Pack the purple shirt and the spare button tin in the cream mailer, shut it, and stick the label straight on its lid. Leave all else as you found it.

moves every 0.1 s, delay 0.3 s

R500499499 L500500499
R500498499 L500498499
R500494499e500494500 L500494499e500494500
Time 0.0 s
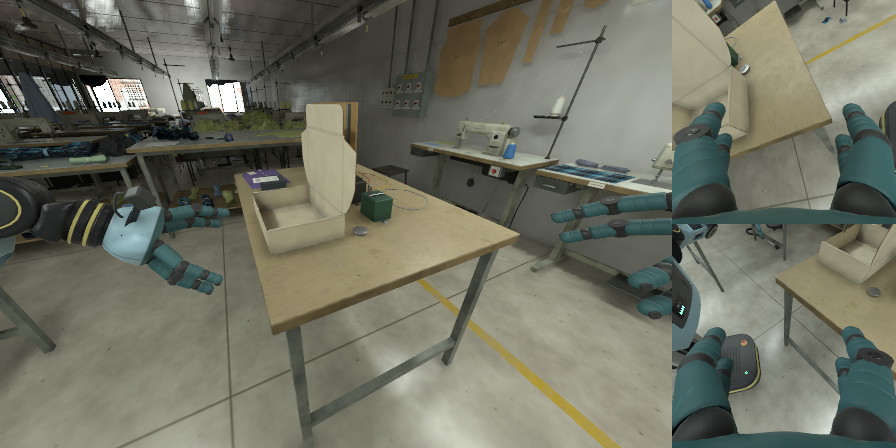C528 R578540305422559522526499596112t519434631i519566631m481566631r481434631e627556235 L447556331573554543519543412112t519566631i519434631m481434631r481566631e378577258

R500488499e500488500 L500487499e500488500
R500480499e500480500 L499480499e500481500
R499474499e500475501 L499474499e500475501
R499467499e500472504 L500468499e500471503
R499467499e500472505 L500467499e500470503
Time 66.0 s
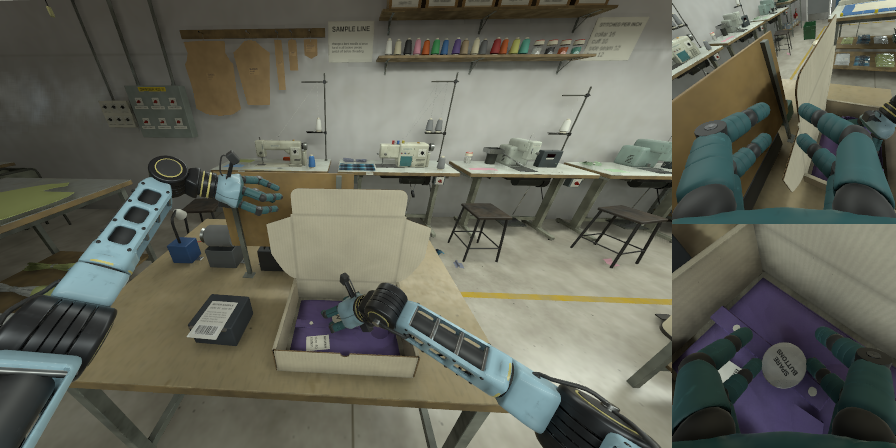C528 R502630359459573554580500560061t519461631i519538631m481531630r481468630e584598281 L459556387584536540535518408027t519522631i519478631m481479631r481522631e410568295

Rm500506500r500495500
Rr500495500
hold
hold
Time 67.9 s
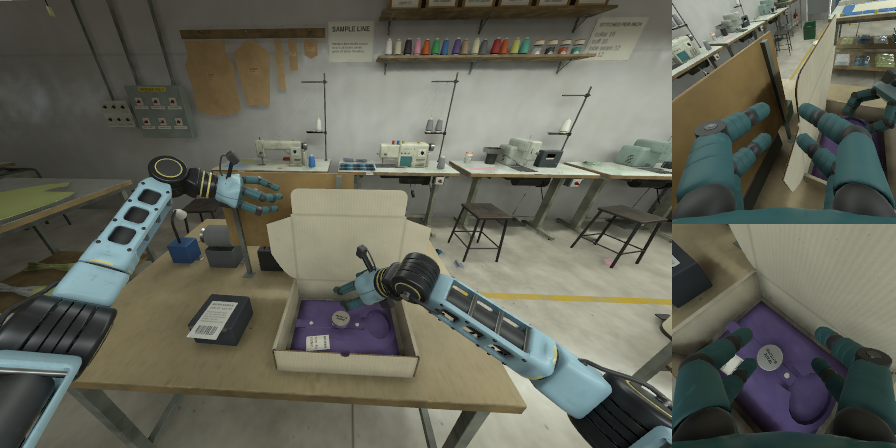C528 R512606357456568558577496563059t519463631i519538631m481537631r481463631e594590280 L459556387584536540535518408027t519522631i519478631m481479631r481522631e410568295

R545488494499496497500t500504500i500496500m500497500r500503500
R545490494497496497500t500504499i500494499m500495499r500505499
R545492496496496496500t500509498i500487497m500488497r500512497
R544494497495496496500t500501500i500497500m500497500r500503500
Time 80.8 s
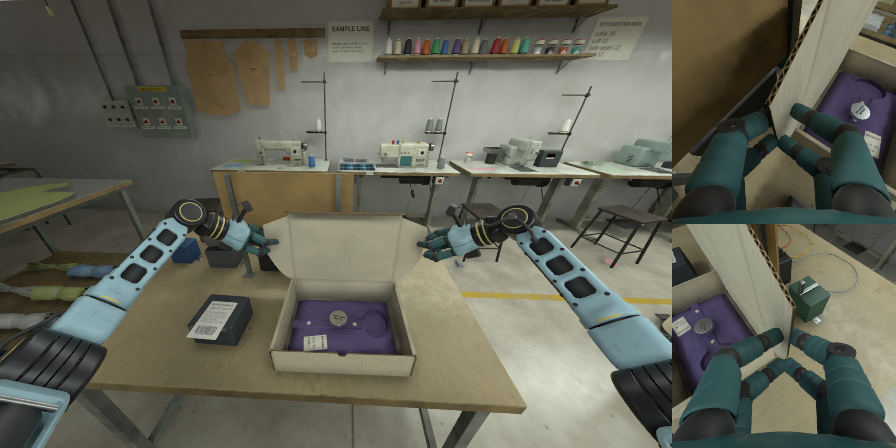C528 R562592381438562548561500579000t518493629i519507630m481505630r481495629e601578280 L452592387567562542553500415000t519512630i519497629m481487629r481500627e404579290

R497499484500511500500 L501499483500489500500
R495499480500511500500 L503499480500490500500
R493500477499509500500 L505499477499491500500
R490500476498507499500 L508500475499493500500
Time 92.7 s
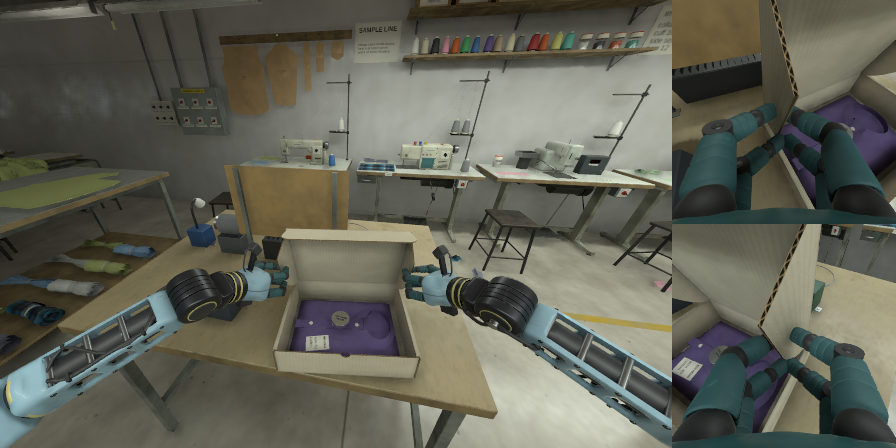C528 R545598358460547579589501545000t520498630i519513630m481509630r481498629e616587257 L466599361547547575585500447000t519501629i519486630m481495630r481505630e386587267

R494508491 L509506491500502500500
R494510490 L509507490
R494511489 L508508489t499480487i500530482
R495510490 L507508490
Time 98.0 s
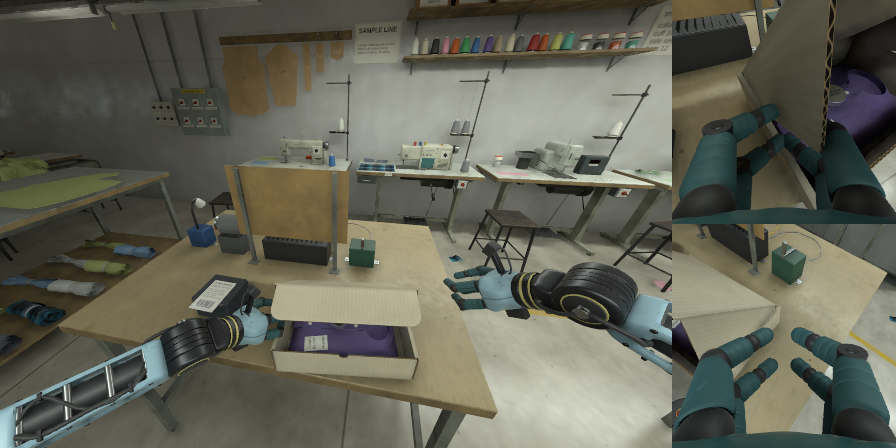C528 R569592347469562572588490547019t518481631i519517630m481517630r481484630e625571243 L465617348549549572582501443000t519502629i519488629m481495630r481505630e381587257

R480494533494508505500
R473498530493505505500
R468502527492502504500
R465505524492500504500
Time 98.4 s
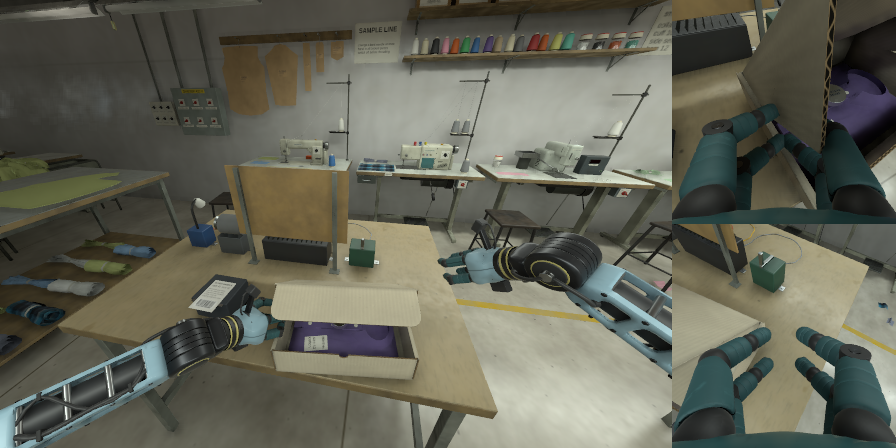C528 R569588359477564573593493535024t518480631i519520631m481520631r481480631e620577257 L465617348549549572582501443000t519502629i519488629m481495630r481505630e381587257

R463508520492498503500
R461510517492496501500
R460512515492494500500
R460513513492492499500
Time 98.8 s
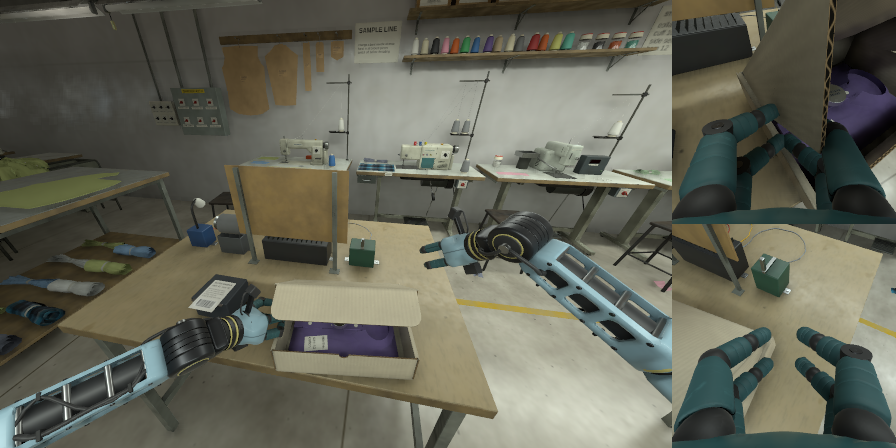C528 R560588368476569568595502532024t518480631i519520631m481520631r481480631e610579271 L465617348549549572582501443000t519502629i519488629m481495630r481505630e381587257

R459514511493490498500
R459516510493488496500 Lt500477482i500526488
R458517509494487495500
R458519508494485493500
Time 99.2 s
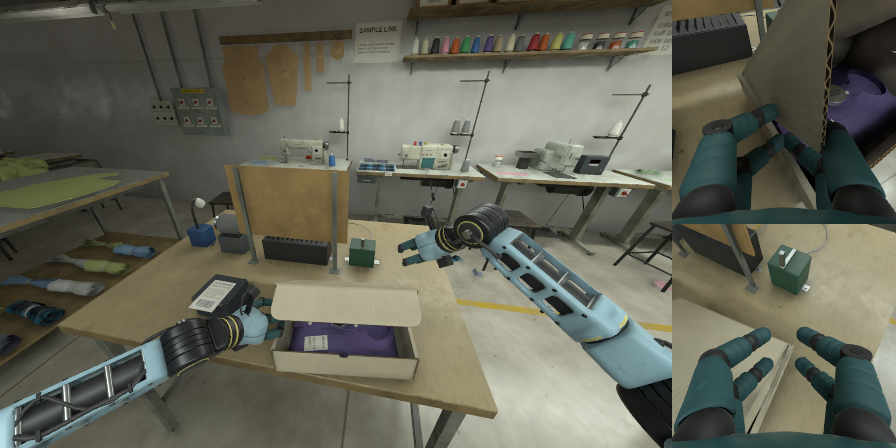C528 R548592374471575559593506537024t518480631i519520631m481520631r481480631e601579280 L465617348549549572582501443000t519502629i519488629m481495630r481505630e381587257

R459520507494485492500
R462520505495485491500
R468519501496487492500
R475517496
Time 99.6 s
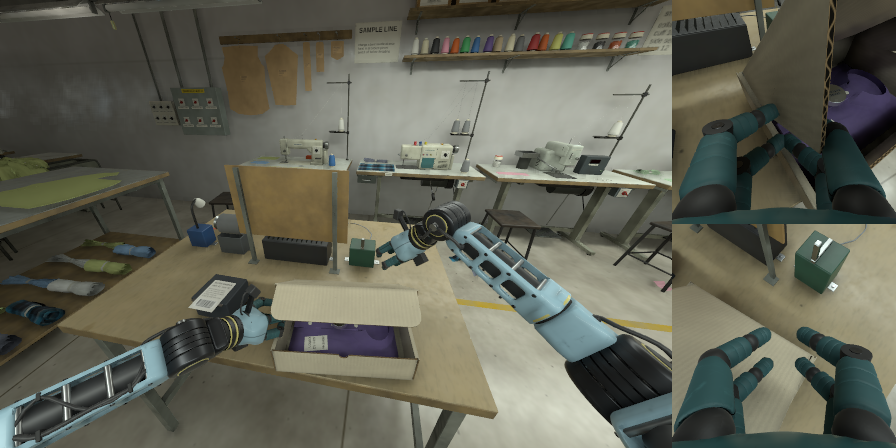C528 R535597377468581549587505550024t518480631i519520631m481520631r481480631e590578288 L465617348549549572582501443000t519502629i519488629m481495630r481505630e381587257

R483513493
hold
R496503496
hold
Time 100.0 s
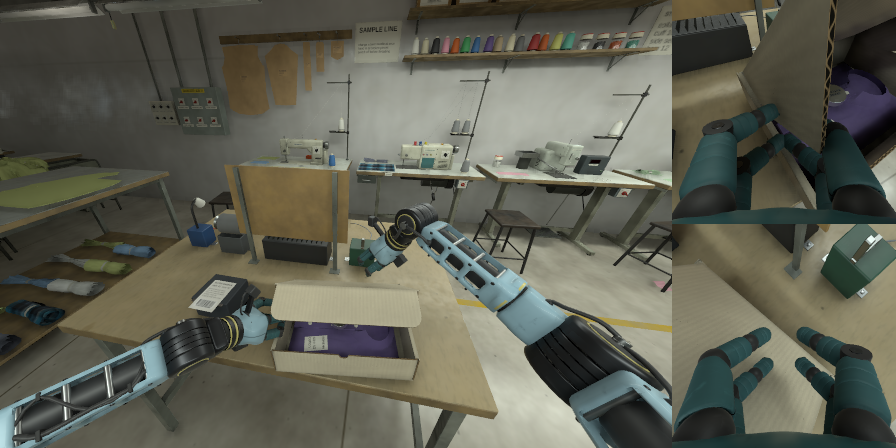C528 R524604378468586539579501562024t518480631i519520631m481520631r481480631e580576293 L466617347549549572582500443000t519502629i519488629m481495630r481505630e381587257

hold
hold
L499500499499505500500t500481487i500520492m500525484r500474483
L498498499499508500500t500493497i500507498m500509496r500491496
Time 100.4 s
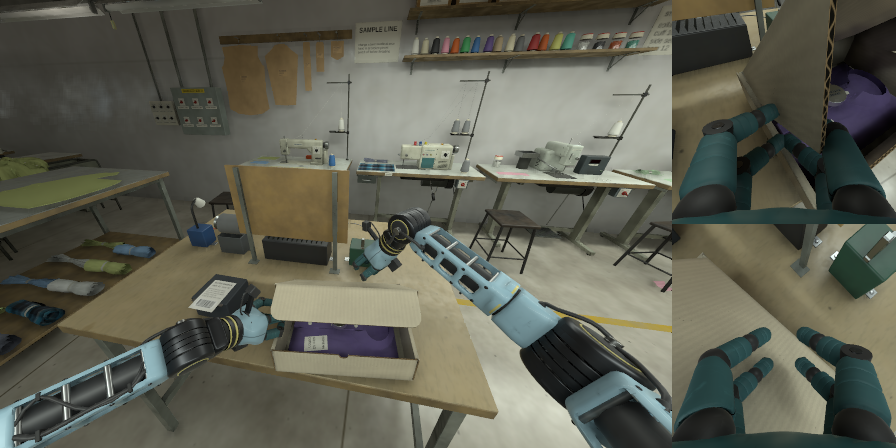C528 R521606376469587539578500563024t518480631i519520631m481520631r481480631e579577293 L465617347549549572582500443000t519502629i519488629m481495630r481505630e381587257

L497496500499510500500t500501500i500499500m500499500r500501500
L496495500499510500500t500503500i500497500m500497500r500503500
L497495500t500505500i500496500m500495500r500505500
Lt499520500i500483501m500485500r500516500
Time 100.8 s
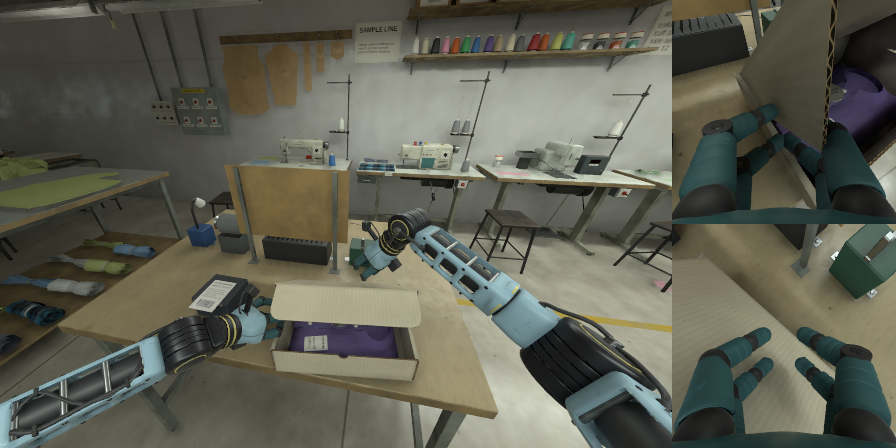C528 R521606376469587539578500563024t518480631i519520631m481520631r481480631e579577293 L465617347553550568579500438001t519503630i519486629m481494630r481506631e380585257

L500498499500502500500t499523500i500482501m500485500
L500499496t500516500i500490501m500488500
L500498485t500504501i500500501
Rr500499500 L498496472t500498501i500506501r500503500
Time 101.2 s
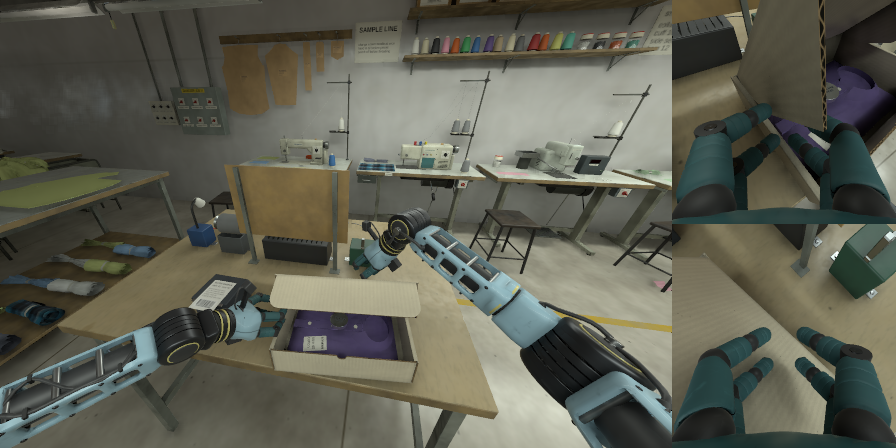C528 R521606376469587539578500562024t518480631i519520631m481520631r481481631e579577293 L464615348557550565575500434031t519521630i519473630m481482631r481518631e380582257

L490489465498502501500
L481480466496504503500r500501500
L469469475493506507500
L461460484489507509500t500506500i500495500m500493501r500506500
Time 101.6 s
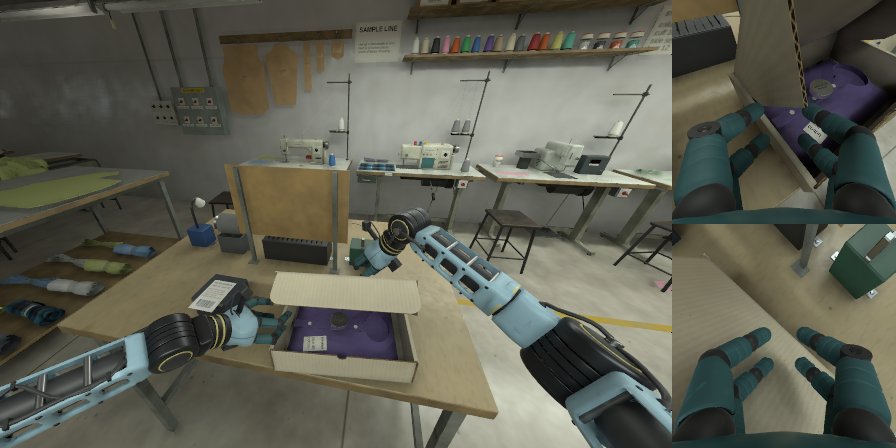C528 R521606376469587539578500563024t518480631i519520631m481520631r481481631e579577292 L464615342558550565575500433035t519525631i519474631m481477631r481524631e378579255

L463457485482506509500t500512500i500488500m500487501r500512500
Rr500498500 L470457483477504509500
L482461480476502507500m500493500
L490464480478500506500
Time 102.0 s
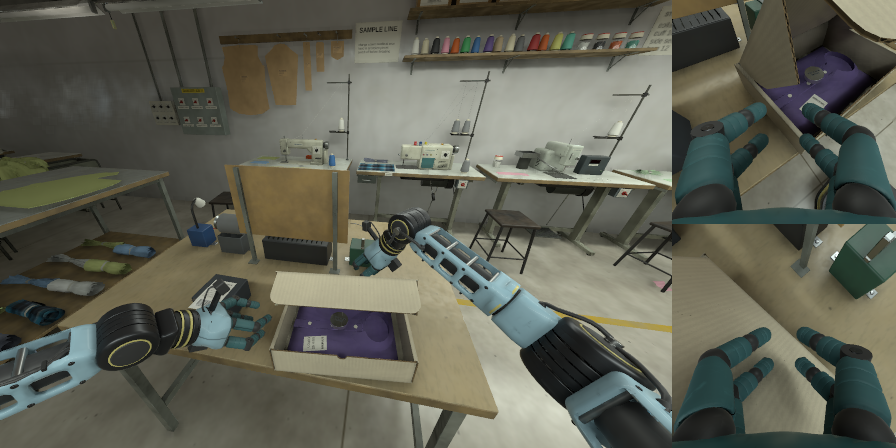C528 R521606376469587539578500563024t518480631i519520631m481520631r481481631e579577293 L453606335556560557571500430038t519527631i519473631m481473631r481527631e374564246

L497464481482500504500
L502462483485499503500
L508460486489500501500
L513460489
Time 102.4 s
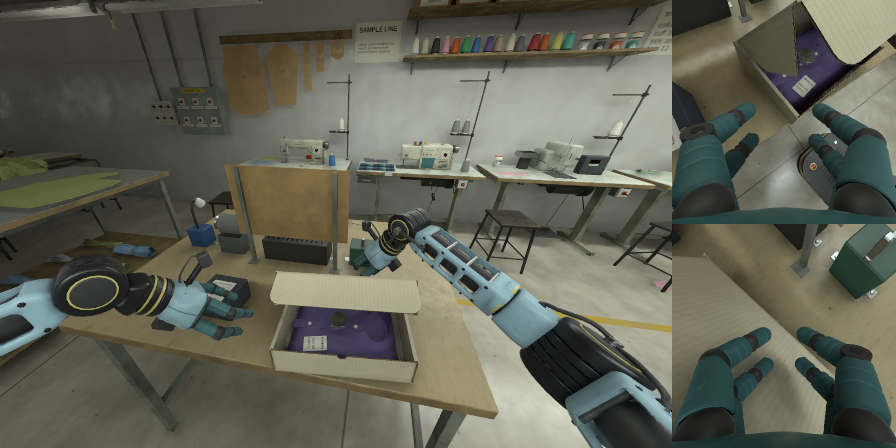C528 R521606376469587539578500562024t518480631i519520631m481520631r481481631e579577293 L447594329552576539571488430055t519536631i519464631m481464631r481536631e373560245

Rr500497501 L520461493499501498500
L525462496503501497500e510509529
L529464498507502495500
L532467500509502494500
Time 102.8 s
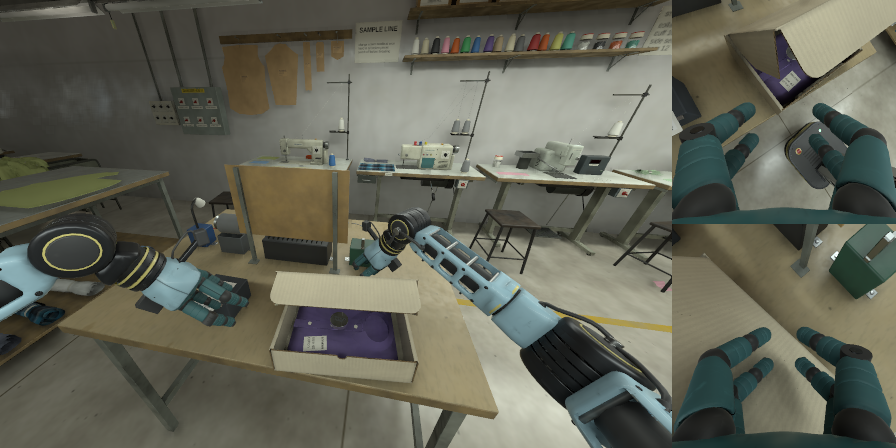C528 R521606376469587539578500562024t518480631i519520631m481520631r481481631e579577293 L449582325551580531571481432056t519536631i519464631m481464631r481536631e375565252

L536471501511502493500
L538474501513502493500
L540478501514502493500
L541481500514502494500
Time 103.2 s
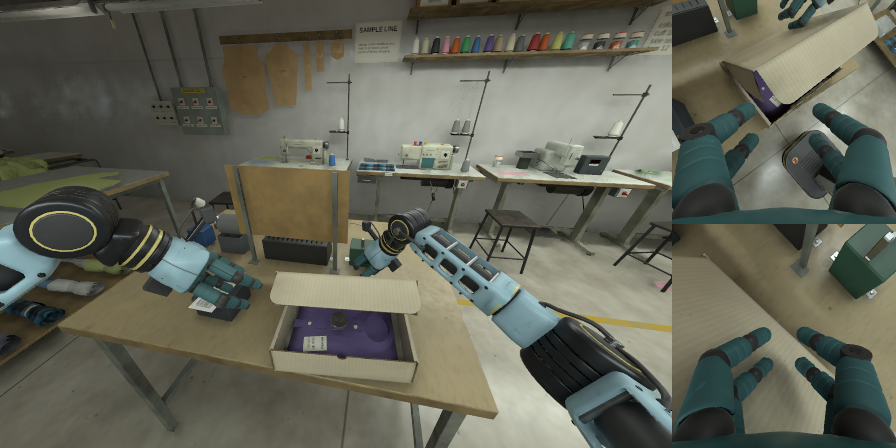C528 R521606376469587539578500562024t518480631i519520631m481520631r481480631e579577293 L458571325555575535569482430056t519536631i519464631m481464631r481536631e378567260

L543485499514502494500
L544489498513501495500
L545494496512501496500
L545498495510500497500
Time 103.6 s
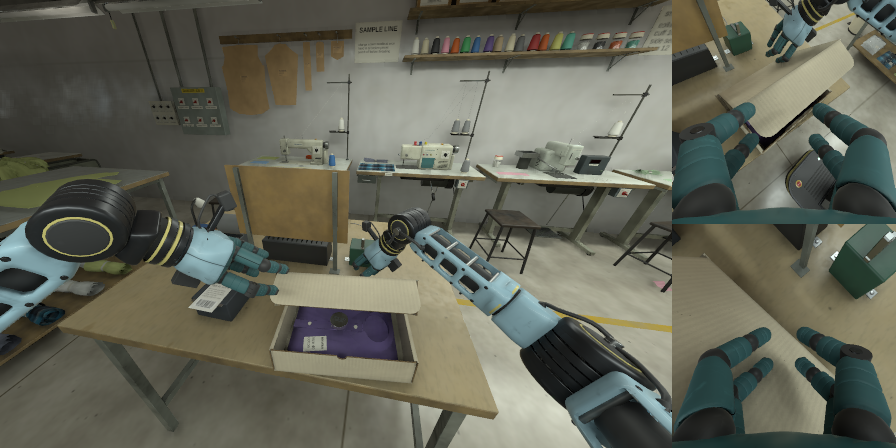C528 R521606376469587539578500562024t518480631i519520631m481520631r481480631e579577292 L473563326561564546566489426056t519536631i519464631m481464631r481536631e383570270

L546504493508499499500
L547509491507499500500
Rr500497501 L547515490504498502500
L546521488502497504500
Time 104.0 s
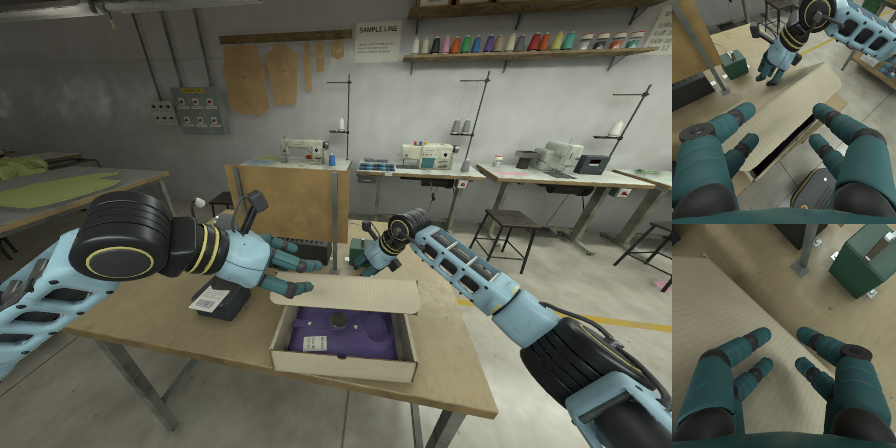C528 R521606376469587539578500562024t518480631i519520631m481520631r481480631e579577292 L487562325563557552566496425056t519536631i519464631m481464631r481536631e390572280

L542524487499496505500
L539528486496496506500
L539535483492495508500e545500525
L540542480489494511500
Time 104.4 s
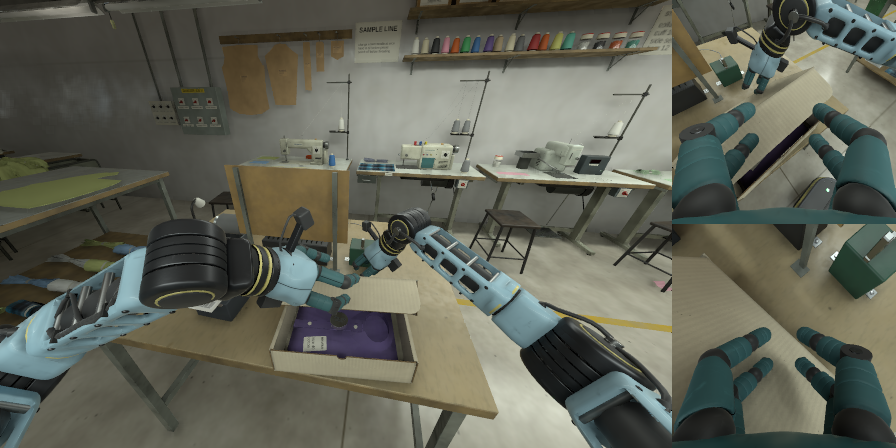C528 R521606376469587539578500562024t518480631i519520631m481520631r481480631e579577292 L500567323561557556568500426056t519536631i519464631m481464631r481536631e399574288

L536540480489494511500
L529534482490495510500
L518522487
hold
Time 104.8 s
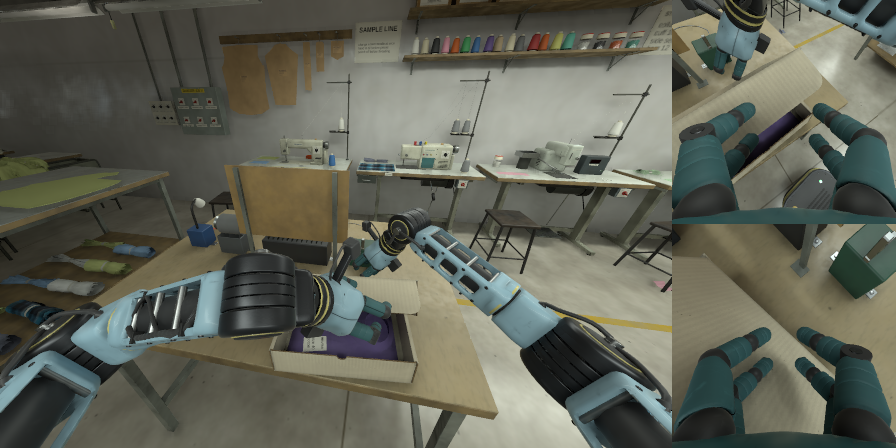C528 R521606376469587539578500562024t518480631i519520631m481520631r481480631e579577292 L513579318552567553572500430056t519536631i519464631m481464631r481536631e414574296

hold
hold
Rr500498500
hold
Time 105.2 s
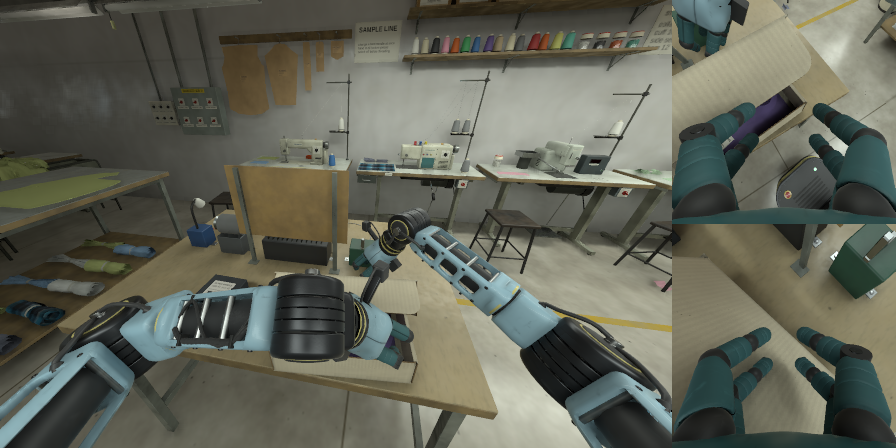C528 R521606376469587539578500562024t518480631i519520631m481520631r481480631e579577292 L518587314545574550574500433056t519536631i519464631m481464631r481536631e425575300

hold
hold
L499500499
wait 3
R499501494500501500500 L498506500
R499502490500503500500 L497513501501501499500
R499502490 L496519501502502498500
R499503492 L497521500
